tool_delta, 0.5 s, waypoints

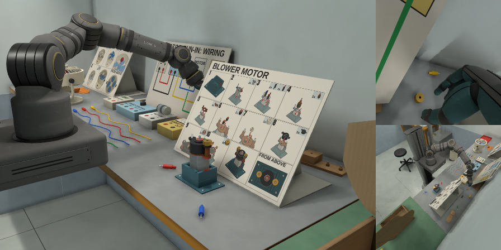R 77 333 1195, 0 100 -1, 99 0 -12, 18, tips 13 18 105, 13 61 105, 5 36 62. Base. Camera 411, 0 30 95, 100 1 0

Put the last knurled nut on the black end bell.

R502529538500500500499t500500500i500500500m500500500 B500500500
